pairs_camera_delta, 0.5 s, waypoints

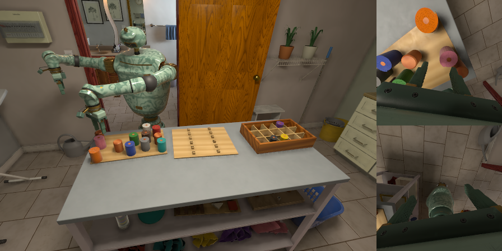R -876 -250 1226, -2 84 54, -51 -47 72, 110. L -478 23 954, -2 85 53, -85 -29 44, 50. Base. Camera 1492, 2 -85 -53

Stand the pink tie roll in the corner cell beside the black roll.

R: position x=+1 y=+0 z=-1 rotation rx=+0.1 ry=-0.1 rz=+0.1 | L: position x=+1 y=+1 z=+0 rotation rx=+0.1 ry=-0.1 rz=+0.1 | base forward=+0 left=-12 turn_left=-0.9
